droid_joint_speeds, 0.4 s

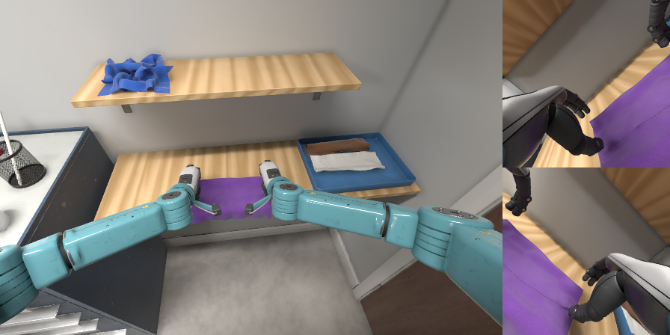R joints 49 26 -79 88 -10 -59 85, 569 -105 47, 37 1 -93, 93 1 37, 52, tips 15 13 125, 21 80 125, 4 80 125. L joints 51 26 -80 87 -9 -60 86, 575 109 48, 37 0 -93, -93 -1 -37, 52, tips 15 -13 124, 21 -81 126, 4 -81 125. Torso joints 378. Base. Camera 124 -9 613, 67 -8 -74, -12 -99 0

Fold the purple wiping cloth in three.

[-0.22, 0.10, -0.11, 0.29, -0.72, -0.21, 0.37, 0.46, 0.000, 0.000, 0.000, 0.000, 0.000, 0.000, 0.000, 0.000, 0.000, -0.27, 0.12, -0.05, 0.34, -0.75, -0.23, 0.33, 0.46, 0.000, 0.000, 0.000, 0.000, 0.000, 0.000, 0.000, 0.000, 0.000, 0.000, 0.000, 0.000, 0.000]
